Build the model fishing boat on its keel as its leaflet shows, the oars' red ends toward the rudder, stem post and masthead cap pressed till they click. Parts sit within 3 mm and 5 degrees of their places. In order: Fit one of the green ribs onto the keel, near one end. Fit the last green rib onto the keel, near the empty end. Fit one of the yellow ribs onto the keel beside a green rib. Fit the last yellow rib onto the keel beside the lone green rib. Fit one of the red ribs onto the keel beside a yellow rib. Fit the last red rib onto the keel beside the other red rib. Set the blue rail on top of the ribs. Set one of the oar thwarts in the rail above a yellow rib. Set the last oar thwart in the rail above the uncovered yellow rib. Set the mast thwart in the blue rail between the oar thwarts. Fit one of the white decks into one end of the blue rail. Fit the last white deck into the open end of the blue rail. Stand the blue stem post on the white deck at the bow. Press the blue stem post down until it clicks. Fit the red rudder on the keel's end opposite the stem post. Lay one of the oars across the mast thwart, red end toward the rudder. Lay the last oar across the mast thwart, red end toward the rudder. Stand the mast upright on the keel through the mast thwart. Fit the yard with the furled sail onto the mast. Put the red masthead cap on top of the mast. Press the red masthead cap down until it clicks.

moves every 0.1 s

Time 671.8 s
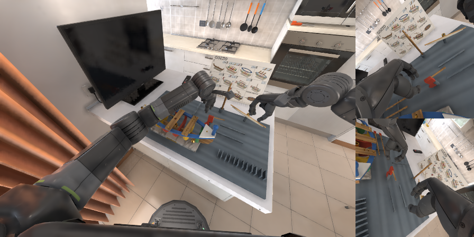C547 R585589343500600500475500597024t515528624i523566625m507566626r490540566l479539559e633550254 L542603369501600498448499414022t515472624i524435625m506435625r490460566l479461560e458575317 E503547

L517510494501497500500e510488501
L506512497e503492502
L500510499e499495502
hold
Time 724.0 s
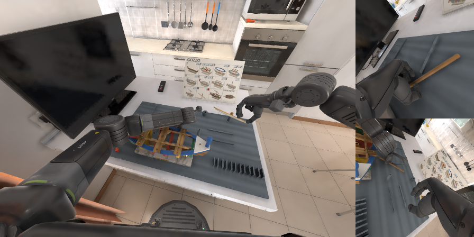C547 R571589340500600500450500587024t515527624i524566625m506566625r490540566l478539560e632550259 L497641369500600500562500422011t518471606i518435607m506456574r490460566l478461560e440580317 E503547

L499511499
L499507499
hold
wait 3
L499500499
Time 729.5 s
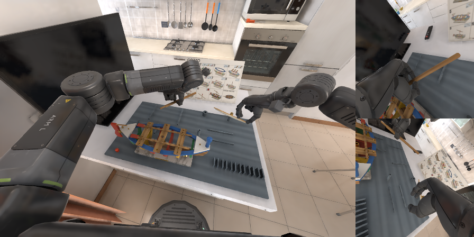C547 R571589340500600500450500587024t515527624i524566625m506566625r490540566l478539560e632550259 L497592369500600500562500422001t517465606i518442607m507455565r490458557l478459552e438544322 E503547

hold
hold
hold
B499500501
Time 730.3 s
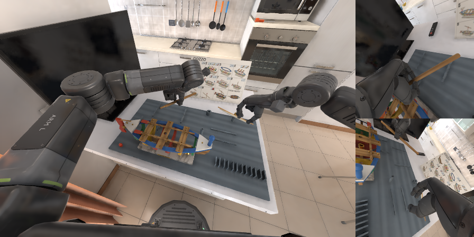C547 R571589338500600499450501587024t515527624i524566625m506566625r490540566l478539560e633550256 L497592367500600499562500422001t517465606i518442607m507455565r490458557l478459552e439544320 E503547

B461472563
B463473560
B469477550
B479485534
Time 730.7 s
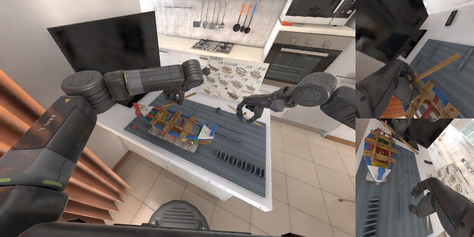C547 R571588340500600500450500587024t515527624i524566625m506566625r490540566l478539560e632550261 L497591369500600500562501422001t517465606i518442607m507455565r490458557l478459552e438544325 E503547

B491494515
hold
L495501504
hold
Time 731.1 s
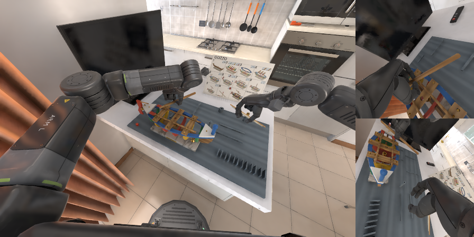C547 R570589340500600500450500587024t515527624i524566625m506566625r490540566l478539560e632550259 L496592369500600500562500422001t517465606i518442607m507455565r490458557l478459552e437544322 E503547

hold
hold
hold
hold
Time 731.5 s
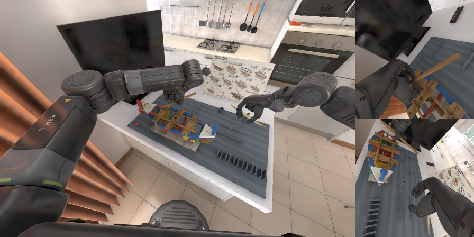C547 R571589340500600500450500587024t515527624i524566625m506566625r490540566l478539560e632550259 L497592369500600500562500422001t517465606i518442607m507455565r490458557l478459552e437544323 E503547

hold
hold
hold
L500493497500502503500
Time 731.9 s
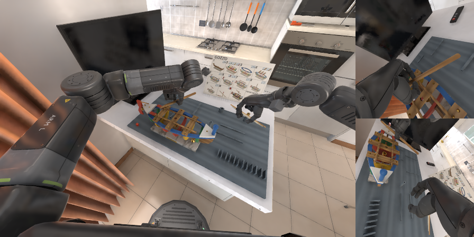C547 R571589340500600500450500587024t515527624i524566625m506566625r490540566l478539560e632550259 L497592369500600500562500422001t517465606i518442607m507455565r490458557l478459552e438544322 E503547

L501487496500505507500t501497498e508483499
L501484496500509514500e515474498
L501485495499512519500e520469496
L501486493499515524500e526471495
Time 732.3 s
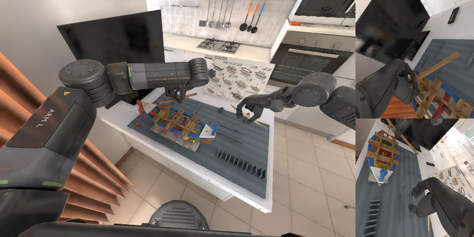C547 R571589340500600500450500587024t515527624i524566625m506566625r490540566l478539560e632550259 L497587368482598500552510415001t518465606i518442607m507455565r490458557l478459552e443536322 E503547

L501485492499517527500e527475494
L501485492499518528500e525481494
L500485492499518528500
L499485491499518529500e516495497
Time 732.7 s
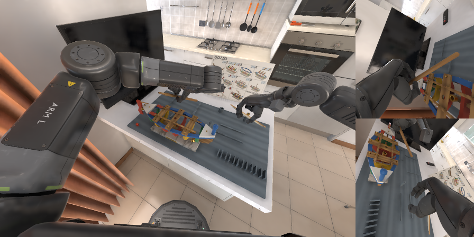C547 R571589340500600500450500587024t515527624i524566625m506566625r490540566l478539560e632550259 L496581365447585508523524406001t518465606i518442607m507455565r490458557l478459552e452527319 E503547

L499485491499518529500e510505500
L499487491498518528500e506510502
L499487491498518528500e506500499
L498486491499517528500e506492497
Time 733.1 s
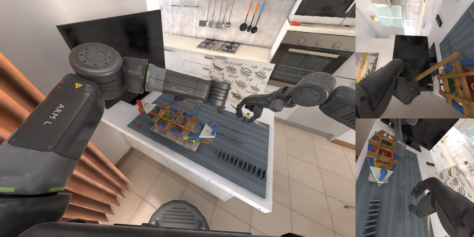C547 R571589340500600500450500587024t515527624i524566625m506566625r490540566l478539560e632550259 L495574363422558524488524404001t518465606i518442607m507455565r490458557l478459552e454528319 E503547

L498486490499517528500e504489496
L497487490499518528500e500490497
L497488491499518527500e496492498
L496489493499515524500e495494499
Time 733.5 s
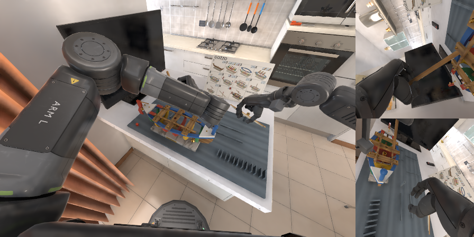C547 R571589340500600500450500587024t515527624i524566625m506566625r490540566l478539560e632550259 L494568360414525545457512411001t518465606i518442607m507455565r490458557l478459552e454524318 E503547

L496493494499511519500
L497500496499507512500
L499506497500504506500e500507502
L499506498
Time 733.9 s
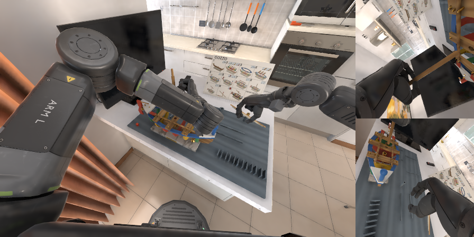C547 R571589340500600500450500587024t515527624i524566625m506566625r490540566l478539560e632550259 L494567359417508555445502416001t518465606i518442607m507455565r490458557l478459552e453523318 E503547

hold
hold
hold
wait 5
L499499498
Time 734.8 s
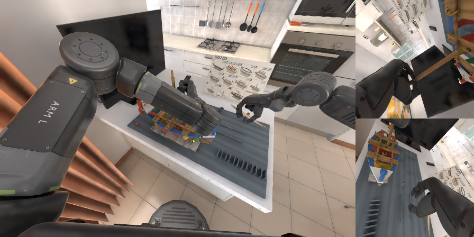C547 R571589340500600500450500587024t515527624i524566625m506566625r490540566l478539560e632550259 L494568359417508555445502417001t518465606i518442607m507455565r490458557l478459552e453524318 E503547

hold
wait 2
L499502498500500501500
L500505498500500502500t500498499i501504498
L500507498500500503500
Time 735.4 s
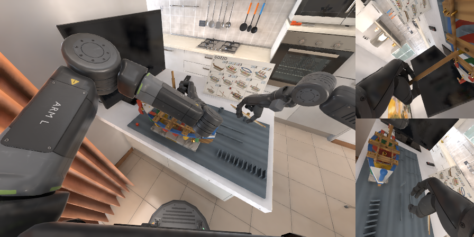C547 R571589340500600500450500587024t515527624i524566625m506566625r490540566l478539560e632550259 L494569359417507555445501417001t518465606i518442607m507455565r490458557l478459552e453525319 E503547

L500508498500500503500
L499508498500500503500e509501499
L499507498500500503500
L499506498500500502500
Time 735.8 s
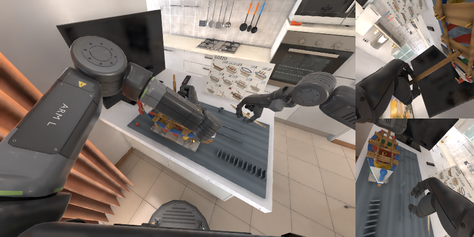C547 R571589340500600500450500587024t515527624i524566625m506566625r490540566l478539560e632550259 L494572358417503555445499417001t518465606i519443607m507455565r490458557l478459552e456526318 E503547

L499507498
L498505499
L498504499
L499503499
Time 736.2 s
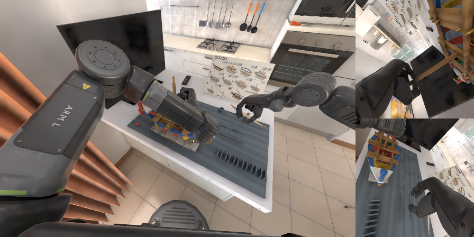C547 R571589340500600500450500587024t515527624i524566625m506566625r490540566l478539560e632550259 L494575358417503555445498417001t517465606i519443607m507455565r490458557l478459552e457527319 E503547

hold
L499500499
hold
hold
L499497499
